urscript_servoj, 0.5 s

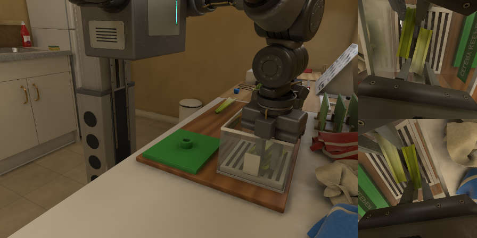R joints 95 38 -114 108 -61 -2 87, 500 -237 60, 4 14 -99, 95 -31 -1, 21. L joints 94 -19 -117 68 -57 16 75, 492 -135 61, -3 -13 -99, -96 26 0, 34. Torso joints 730. Base. Camera 501 -726 318, -37 86 -35, 91 40 3
servoj([1.6532, 0.6545, -1.9914, 1.8767, -1.0568, -0.0323, 1.5136]) # right
rq_move(207) # right
servoj([1.6470, -0.3256, -2.0380, 1.1784, -0.9968, 0.2853, 1.3108]) # left
rq_move(177) # left
set_torso([0.730])
set_base([0.000, 0.000, 0.0000])

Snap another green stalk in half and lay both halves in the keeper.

servoj([1.6480, 0.6519, -1.9919, 1.8715, -1.0537, -0.0361, 1.5109]) # right
rq_move(172) # right
servoj([1.6431, -0.3261, -2.0402, 1.1761, -0.9943, 0.2828, 1.3089]) # left
rq_move(142) # left
set_base([0.000, 0.000, -0.0001])
